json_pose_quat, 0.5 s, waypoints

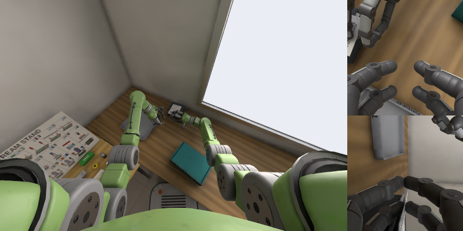R 628 -4 88, 45 88 -18, 8 16 98, 0, tips 19 -8 146, 18 5 146, -18 6 146, -18 -7 147. L 549 77 140, 0 -42 -91, -100 8 -4, 20, tips 19 18 147, 18 -18 146, -18 -18 147, -18 18 147. Base. Camera 108 -1 831, 57 -1 -82, -2 -100 0
{"right": {"position": [0.628, -0.004, 0.088], "rotation": [0.148, 0.180, 0.747, 0.623], "gripper": 0.000, "thumb": [0.019, -0.008, 0.146], "index": [0.018, 0.005, 0.146], "middle": [-0.018, 0.006, 0.146], "ring": [-0.018, -0.007, 0.147]}, "left": {"position": [0.549, 0.077, 0.140], "rotation": [0.146, 0.657, -0.722, 0.161], "gripper": 0.020, "thumb": [0.019, 0.018, 0.147], "index": [0.018, -0.018, 0.146], "middle": [-0.018, -0.018, 0.147], "ring": [-0.018, 0.018, 0.147]}, "base": [0.000, 0.000, 0.000]}

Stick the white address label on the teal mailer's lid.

{"right": {"position": [0.538, -0.045, 0.160], "rotation": [0.066, 0.181, 0.735, 0.650], "thumb": [0.019, -0.006, 0.145], "index": [0.018, 0.002, 0.145], "middle": [-0.018, 0.002, 0.145], "ring": [-0.018, -0.002, 0.144]}, "left": {"position": [0.548, 0.077, 0.141], "rotation": [0.145, 0.657, -0.722, 0.161], "ring": [-0.018, 0.019, 0.146]}}
